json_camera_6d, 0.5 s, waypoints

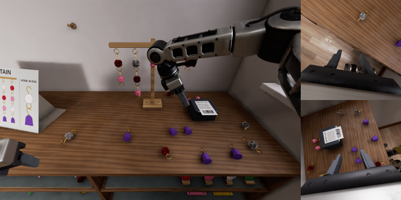R 137 -7 481, 53 70 48, -4 59 -81, 56. L -338 172 305, -11 58 81, 94 -19 27, 56. Base. Head -19 35. Camera 1248, 0 -82 -58
{"right": {"position": [0.137, -0.007, 0.481], "rotation": [0.846, -0.411, -0.340, -0.040, 0.586, -0.809], "gripper": 0.056}, "left": {"position": [-0.338, 0.172, 0.305], "rotation": [-0.312, -0.793, 0.524, 0.944, -0.194, 0.268], "gripper": 0.056}, "base": [0.000, 0.000, 0.000], "head": [-0.339, 0.616]}

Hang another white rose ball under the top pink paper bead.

{"right": {"position": [0.257, 0.029, 0.482], "rotation": [0.677, 0.140, -0.722, -0.702, 0.417, -0.578], "gripper": 0.056}, "left": {"position": [-0.338, 0.172, 0.305], "rotation": [-0.311, -0.793, 0.524, 0.944, -0.193, 0.269], "gripper": 0.056}, "base": [0.000, 0.000, 0.001], "head": [-0.339, 0.616]}
